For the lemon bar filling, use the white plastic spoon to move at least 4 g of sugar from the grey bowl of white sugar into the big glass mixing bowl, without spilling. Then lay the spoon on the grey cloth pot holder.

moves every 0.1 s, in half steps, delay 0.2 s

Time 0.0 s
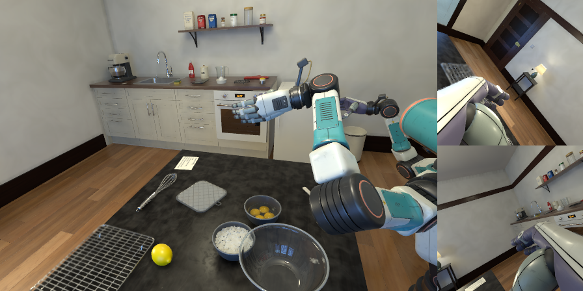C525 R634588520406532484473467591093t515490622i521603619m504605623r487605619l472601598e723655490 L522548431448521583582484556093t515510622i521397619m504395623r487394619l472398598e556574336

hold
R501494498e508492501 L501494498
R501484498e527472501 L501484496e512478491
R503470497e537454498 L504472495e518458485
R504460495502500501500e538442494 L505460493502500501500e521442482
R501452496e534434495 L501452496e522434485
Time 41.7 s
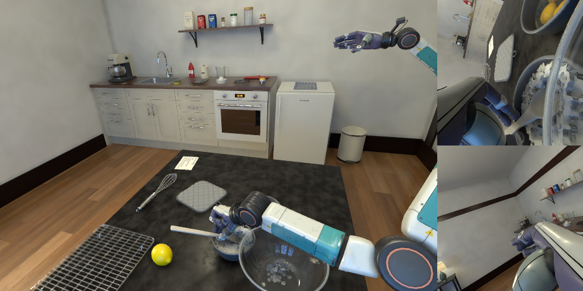C525 R634517520407532484473467591093t515490622i521603619m504605623r487605619l472601598e747560480 L493648394452587491521501402015t514471622i523441622m506441622r492471564l483469556e583603328

L490488499505500474500
R503500499 L490490499505500474500
L488492498505500474500
L488494498505500474500
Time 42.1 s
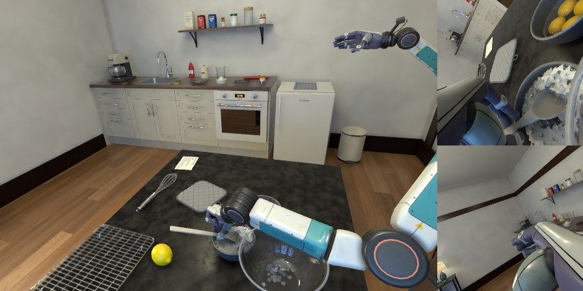C525 R634517520407532484473467591093t515490622i521603619m504605623r487605619l472601598e747560480 L491646394470595494521500402015t515471622i523441622m506441622r492471564l483469556e576599332

L488494498505500474500
L489494496505500474500
L489490496506500477500
L487478495504500482500
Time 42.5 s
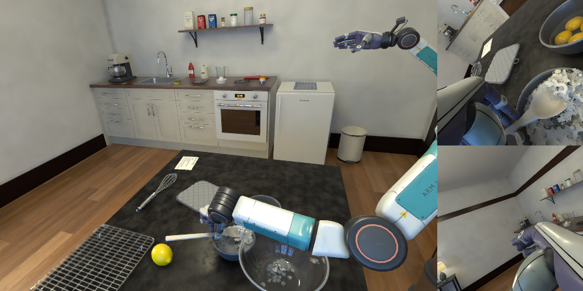C525 R634517520407532484473467591093t515490622i521603619m504605623r487605619l472601598e747560480 L490646394489599497521500402015t515471622i523441622m506441622r492471564l483469556e569594338

L486464497502498488500
L486456497
L488454498499500502500
L488452498
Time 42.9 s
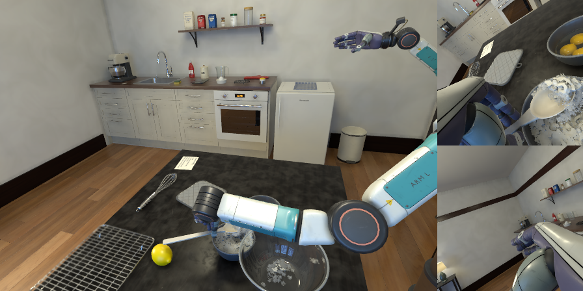C525 R634517520407532484473467591093t515490622i521603619m504605623r487605619l472601598e747560480 L487640393501600500522500402015t515471622i523441622m506441622r492471564l483469556e563589341

L489456496499500504500
L492472497
Lt504468485m500513494
L501496498
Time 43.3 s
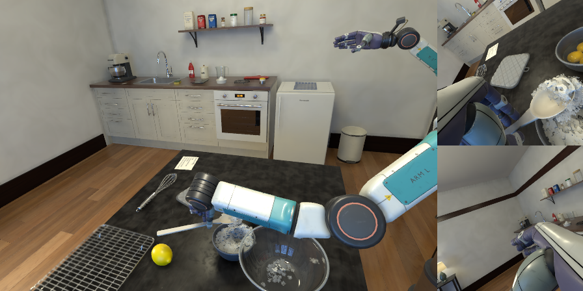C525 R634517520407532484473467591093t515490622i521603619m504605623r487605619l472601598e747560480 L484631393499600499522500402015t515471622i523441622m506441622r492471564l483469556e562586339

R501498498
R501500503
hold
R503498499
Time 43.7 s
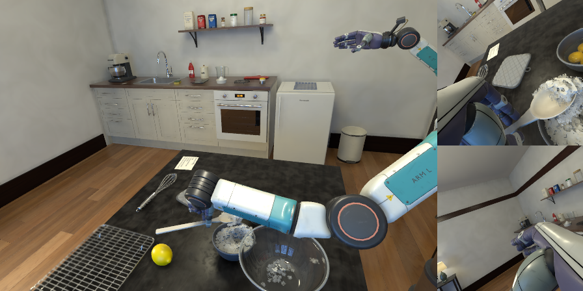C525 R634517520407532484473467591093t515490622i521603619m504605623r487605619l472601598e747560480 L484630392499600499522500402015t515471622i524441622m507440622r492471564l483469556e562586339

hold
hold
R498500499 L501500496
hold
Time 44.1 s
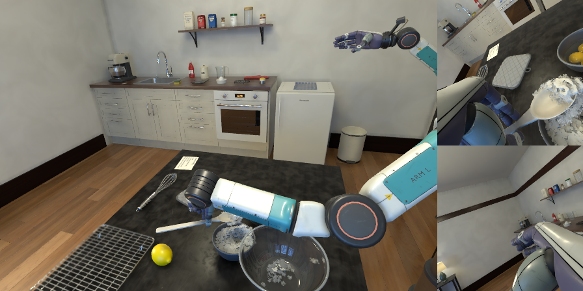C525 R635517520407532484473467591093t515490622i521603619m504605623r487605619l472601598e747560480 L484630393499600499521500402015t515471622i524441622m508440622r492471564l483469556e562586339

hold
R501498498 L500498500
hold
L507498486
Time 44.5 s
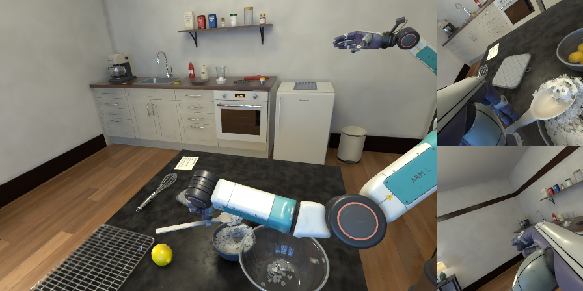C525 R634517520407532484473467591093t515490622i521603619m504605623r487605619l472601598e747560480 L484631392499600499522500402015t514471622i524441622m508440622r492471564l483469556e562586339

L516498472502498501500
L521500463502496501500
L521500463501496498500t506468485m498515493
L526502462
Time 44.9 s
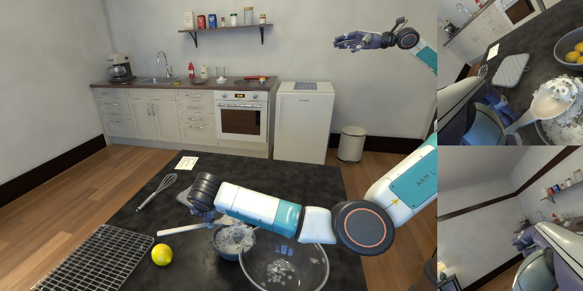C525 R634517520407532484473467591093t515490622i521603619m504605623r487605619l472601598e747560480 L487630387498600500523500403015t514471622i524441622m508440622r492471564l483469556e565588334

L530500462500498500500
L540498459500498500500
L546498459
L552496461495500502500
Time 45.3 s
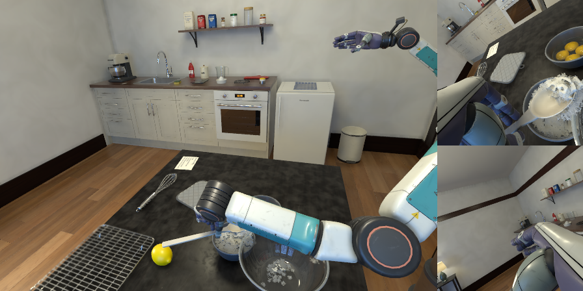C525 R634517520407532484473467591093t515490622i521603619m504605623r487605619l472601598e747560480 L494631379499600500525500403015t516471622i524441622m508441622r492471564l483469556e572591326

R503498499 L553492464487502508500
L547490474478504515500
R497500501 L541488487473504518500
L534488493470504519500
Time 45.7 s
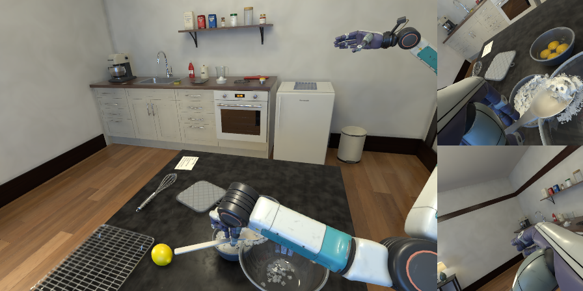C525 R635517520407532484473467591093t515490622i521603619m504605623r487605619l472601598e747560480 L504629371492599491524493403015t516471622i524441622m508441622r492471564l483469556e581594316

L529488497469504521500
L523488502469504521500
L520488505469504521500
L516490508469504521500
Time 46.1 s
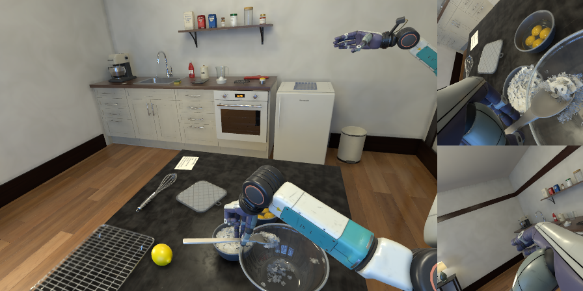C525 R634517520407532484473467591093t515490622i521603619m504605623r487605619l472601598e747560480 L510626370476592469524475406015t516471622i524441622m508441622r492471564l483469556e584592310

L513490511471506522500
L513492511471506524500
L513492511471504524500
L512492513471504524500
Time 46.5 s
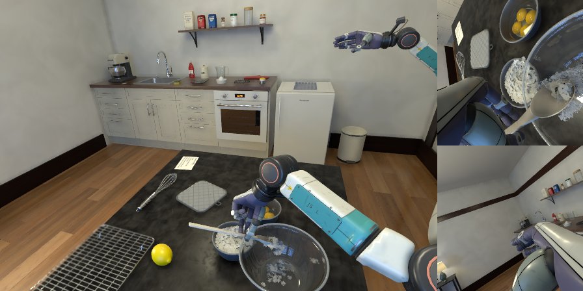C525 R634517520407532484473467591093t515490622i521603619m504605623r487605619l472601598e747560480 L513624371460578451526459413015t516471622i524441622m508441622r492471564l483469556e582589309

L512494513471504522500
L515494512473504522500
L515494512472504524500
L517496512472504524500
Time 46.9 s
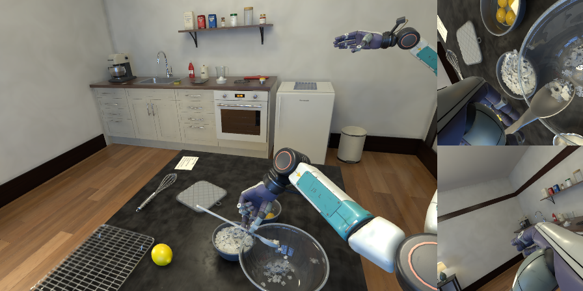C525 R634517520407532484473467591093t515490622i521603619m504605623r487605619l472601598e747560480 L515622373446557438532446422015t516471622i524441622m508441622r492471564l483469556e577585310

R501498498 L515498512472504524500
L515498512472504524500
R501500503 L514498514472504524500
L515498512472504524500
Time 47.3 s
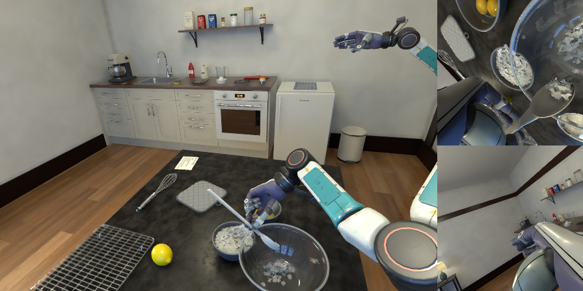C525 R634517519407532484473467591093t515490622i521603619m504605623r487605619l472601598e747560480 L518620375436532430542438434015t516471622i524441622m508441622r492471564l483469556e572583314

L516500510472504524500
L516502510472504526500
L514502509472504526500
L513502507474504525500
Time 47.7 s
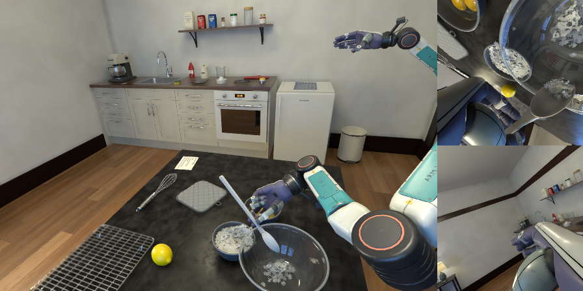C525 R634517520407532484473467591093t515490622i521603619m504605623r487605619l472601598e747560480 L521619378431504428552434446015t516471622i524441622m508441622r492471564l483469556e569584321

L514504503474504525500
L514504503474504527500e520536516
L513500505474504525500e535546510
L509476503484502516500e530532498
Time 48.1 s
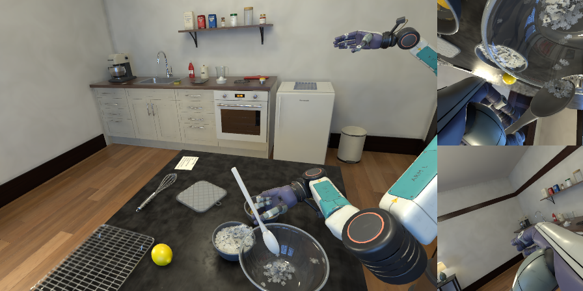C525 R634517520407532484473467591093t515490622i521603619m504605623r487605619l472601598e747560480 L524619379431476432564436457015t516471622i524441622m508441622r492471564l483469556e570590326

L504452501494502506500i498511496m498515492e523518489
L500482500e535528491
L500526500e551544499
L500512500e549538500
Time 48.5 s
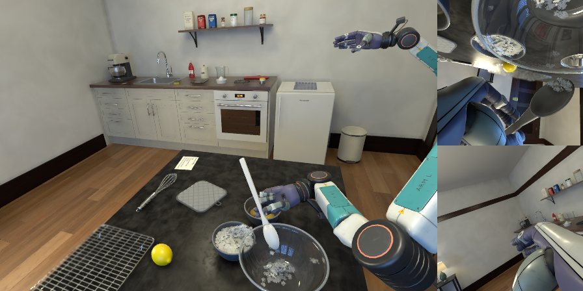C525 R634517520407532484473467591093t515490622i521603619m504605623r487605619l472601598e747560480 L525614380432466435568438461015t517470622i524439622m508440622r492471564l483469556e577597325

R503498499 L501472496t502470486i498514496m496516492e537528496
L501486498e542530500
R497500501 L500530500e544532507
L500536500m501514493
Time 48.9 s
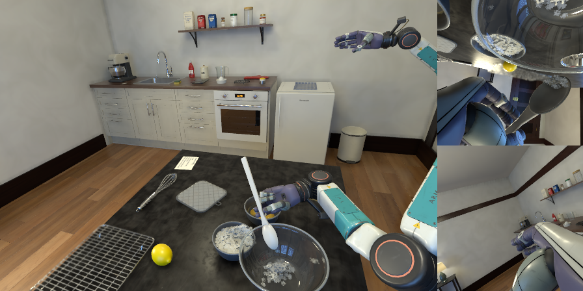C525 R635517520407532484473467591093t515490622i521603619m504605623r487605619l472601598e747560480 L525614380432466435568438461015t517470621i524438623m504440622r492471564l483469556e587604325

L501516498
hold
R500500500
hold
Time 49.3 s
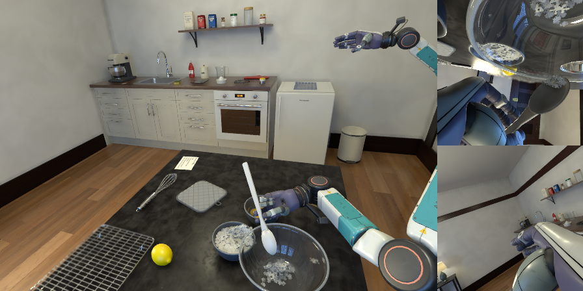C525 R634517520407532484473467591093t515490622i521603619m504605623r487605619l472601598e747560480 L525618380432466435568438461015t517470621i524439623m505440622r492471564l483469556e590607326

R503498499 L500498500
R503498499 Lt501471487m500515493
hold
L502482501496500505500
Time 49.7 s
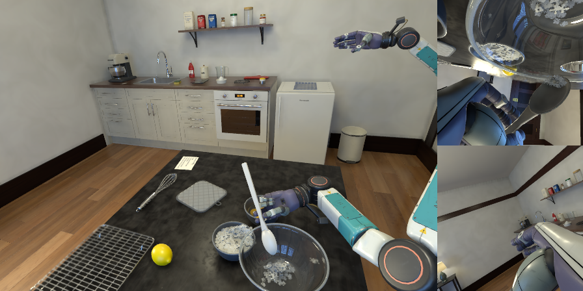C525 R635516520407532484473467591093t515490622i521603619m504605623r487605619l472601598e747560480 L525618380432466435568438461015t517470621i524439623m506440623r492471564l483469556e590607326

L506450506486500514500e497500503
L507430509479500522500e504506506
L510432508476500526500m499516492e513510507
L509466505480500521500e519514507
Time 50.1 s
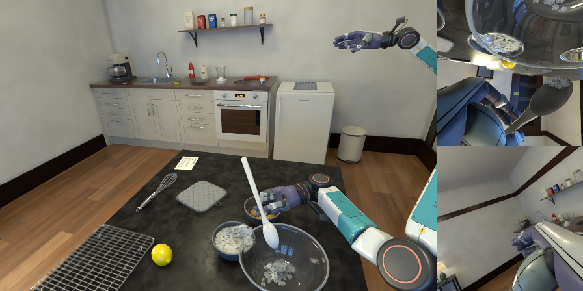C525 R634517520407532484473467591093t515490622i521603619m504605623r487605619l472601598e747560480 L526609381435454439574441466015t516470621i525439623m507440623r492471564l483469556e590607326

L504528501490500511500
L500540500
L500484500m496517491
L501464498
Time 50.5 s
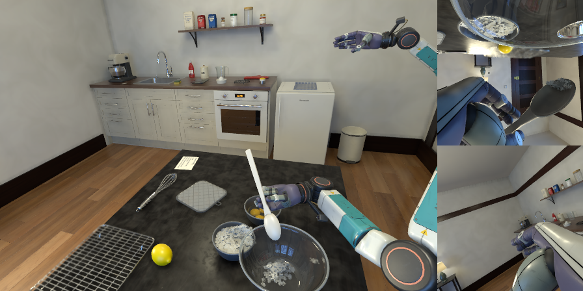C525 R634517520407532484473467591093t515490622i521603619m504605623r487605619l472601598e747560480 L527609382441442444579446472015t516470621i525439623m509439623r492471564l483469556e594610328

R502500501 L501516498
L500550500504500495500
L495528496516498484500m502515493
L491496490525498477500
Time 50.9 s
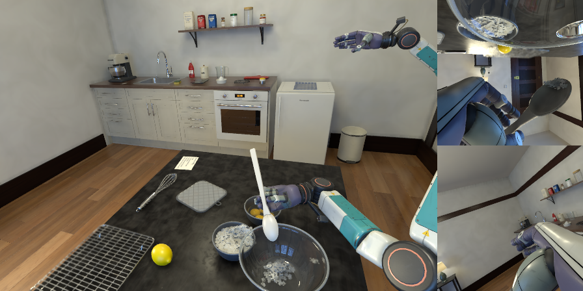C525 R634517520407532484473467591093t515490622i521603619m504605623r487605619l472601598e747560480 L527610382440444443578445471015t515470622i524439623m503440622r492471564l483469556e595610328

L491486488529500476500
L491486488529500476500
L492488487528498476500
L491490488528498476500
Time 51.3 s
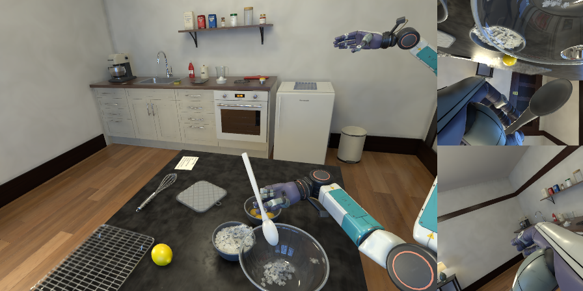C525 R634517520406532484473467591093t515490622i521603619m504605623r487605619l472601598e747560480 L525610380433468434569439460015t515470622i524439623m504440623r492471564l483469556e596611327

L493494491529500476500
L493498491529500476500
L493500491528498476500i497515495m501516492
L494500494528498476500
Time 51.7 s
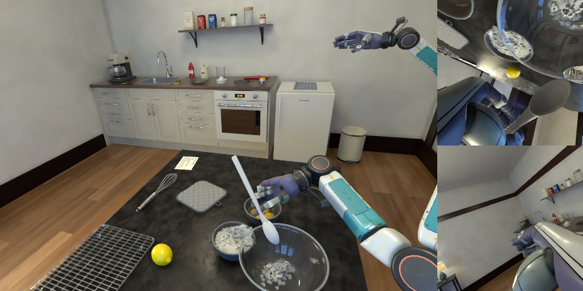C525 R634517520407532484473467591093t515490622i521603619m504605623r487605619l472601598e747560480 L523610377430495429557438447015t515470622i524439623m504440623r492471564l483469556e598611327

L494502494528500476500
L494504492528500476500
L493504491529498476500
L492504493529498476500
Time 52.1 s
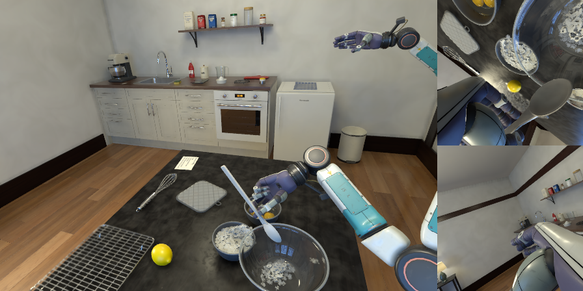C525 R634517520407532484473467591093t515490622i521603619m504605623r487605619l472601598e747560480 L521611376432523431546440435015t515470622i524439622m505440623r492471564l483469556e599613329

R503498499 L494504492528498476500
L494506492528500476500e494496500
L493508491528500474500e491494495
L491508488528498476500e494500504
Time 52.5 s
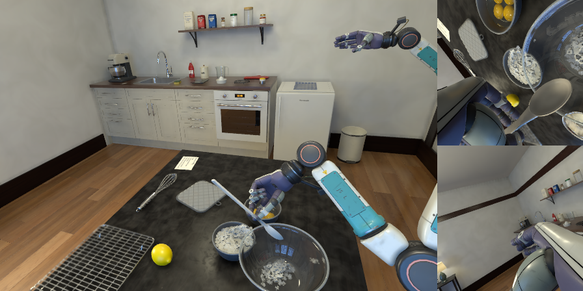C525 R635517520406532484473467591093t515490622i521603619m504605623r487605619l472601598e747560480 L520614375439550438536448423015t515470622i524439622m505440623r492471564l483469556e599613331

L493508491529498476500
L494508494529498476500
L493510491528498476500
L491508490528500476500
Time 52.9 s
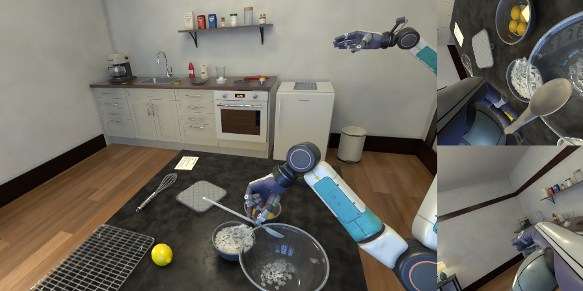C525 R634517520407532484473467591093t515490622i521603619m504605623r487605619l472601598e747560480 L519616373451572451529460413015t515470622i524439622m505440623r492471564l483469556e598614333

L493508491528500476500t502471487
L493508491528498476500
L493510491528498476500
L491510490528500476500
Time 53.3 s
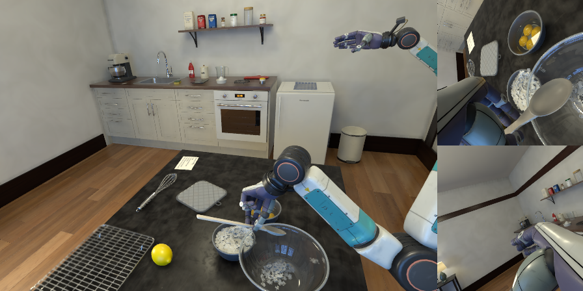C525 R634517520407532484473467591093t515490622i521603619m504605623r487605619l472601598e747560480 L518619372467589468523474406015t515470621i524439622m505440623r492471564l483469556e596614336

L491512490528500476500e485492499
L491512490529498476500e485486478
L493512489528498476500e486484474
L493508489522498480500e488486479
